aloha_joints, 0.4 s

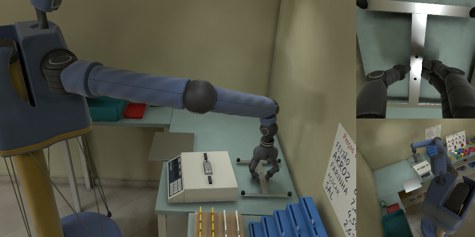R joints 94 53 -120 72 -65 10 -38, 835 -613 26, 0 0 -100, -86 51 -1, 23, tips 0 -22 176, 15 23 178, -15 23 178. Torso joints 748. Base. Camera -79 -1553 1048, 39 78 -49, 89 -45 -1
[1.643, 0.918, -2.101, 1.248, -1.126, 0.176, -0.670, 0.15, 0.000, -0.022, 0.176, 0.015, 0.023, 0.178, -0.015, 0.023, 0.178, 0.748, 0.000, 0.000, 0.000]

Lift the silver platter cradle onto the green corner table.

[1.643, 0.918, -2.100, 1.249, -1.126, 0.175, -0.669, 0.14, 0.000, -0.023, 0.176, 0.015, 0.023, 0.178, -0.015, 0.023, 0.178, 0.748, 0.000, 0.000, 0.000]
